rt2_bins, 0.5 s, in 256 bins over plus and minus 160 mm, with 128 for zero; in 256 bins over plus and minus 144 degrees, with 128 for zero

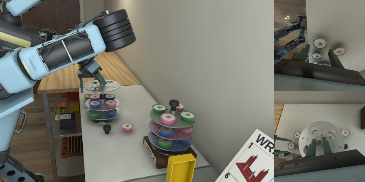R 413 -18 188, 57 9 -82, 15 -99 0, 22. L 406 210 58, -9 -34 -94, 96 -26 0, 63. Camera 139 -879 507, 43 82 -37, 89 -45 5

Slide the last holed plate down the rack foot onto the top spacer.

0 128 128 97 128 128 128 255 129 129 106 128 128 128 110
